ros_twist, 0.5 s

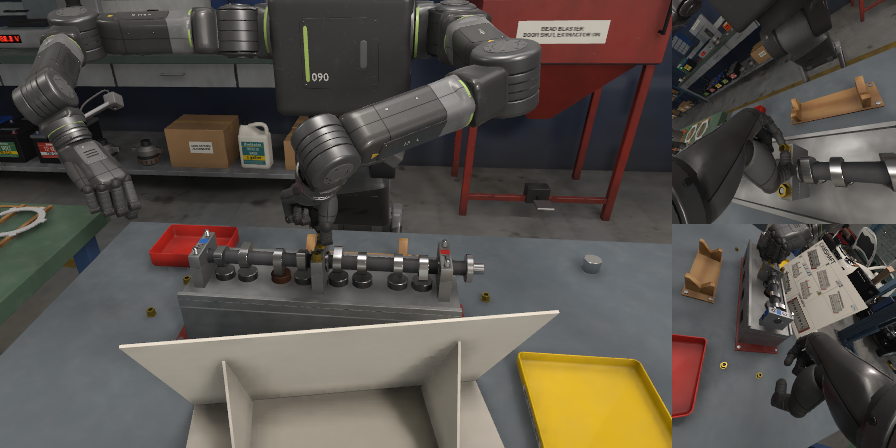R 410 -342 183, 0 0 -100, 49 87 0, 12, tips 18 28 106, 18 66 108, 7 44 74, -10 40 66, -22 39 60. L 418 5 163, 0 0 -100, 90 43 0, 2, tips 18 -34 106, 18 -58 108, 6 -44 65, -10 -41 57, -21 -40 52. Base. Camera 1079 128 582, -86 -13 -50, -13 99 -2

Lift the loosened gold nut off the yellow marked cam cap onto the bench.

right_twist: {linear: {x: -0.001, y: 0.000, z: 0.000}, angular: {x: 0.00, y: 0.00, z: 0.00}}
right_gripper: {position: 0.012}
right_thumb: {thumb_x: 0.000, thumb_y: 0.000, thumb_z: 0.000}
right_index: {index_x: 0.000, index_y: 0.000, index_z: 0.000}
right_middle: {middle_x: 0.000, middle_y: 0.000, middle_z: 0.000}
right_ring: {ring_x: 0.000, ring_y: 0.000, ring_z: 0.000}
right_little: {little_x: 0.000, little_y: 0.000, little_z: 0.000}
left_twist: {linear: {x: 0.003, y: 0.004, z: 0.001}, angular: {x: 0.01, y: 0.00, z: 1.90}}
left_gripper: {position: 0.000}
left_thumb: {thumb_x: 0.000, thumb_y: 0.000, thumb_z: 0.000}
left_index: {index_x: 0.000, index_y: 0.000, index_z: 0.000}
left_middle: {middle_x: 0.000, middle_y: -0.002, middle_z: -0.003}
left_ring: {ring_x: 0.000, ring_y: -0.003, ring_z: -0.002}
left_little: {little_x: -0.001, little_y: -0.002, little_z: -0.001}
cmd_vel: {linear: {x: 0.000, y: 0.000}, angular: {z: 0.000}}
